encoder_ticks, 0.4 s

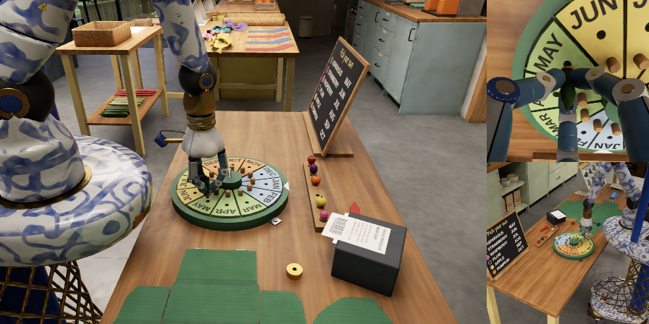R joints -41 27 4 138 -8 16 -26, 281 215 76, 1 0 -100, 22 98 0, 7, tips 0 -11 146, 10 6 146, -11 6 146. Torso joints 584. Base. Camera 565 -410 527, -26 83 -50, 96 29 0
1585,2352,2094,3613,1962,2226,1756,7,0,-11,146,10,6,146,-11,6,146,584,0,0,2048

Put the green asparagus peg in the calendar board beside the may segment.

1592,2377,2096,3602,1961,2225,1751,0,0,-1,141,-2,-3,138,2,0,139,584,0,0,2048
